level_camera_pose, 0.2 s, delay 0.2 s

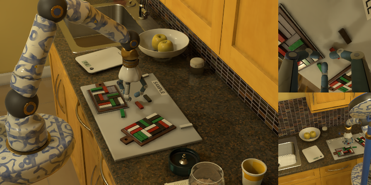R -40 1012 1527, -1 100 -1, 72 0 -69, 28, tips 0 -22 133, 19 11 132, -19 11 133. Base. Camera 1056, 0 54 84, 100 1 0
R490753632499600499572500431028t500500500i500500500m500500500 B500500500

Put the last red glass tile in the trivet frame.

R497755633500600499552500415028t500501500
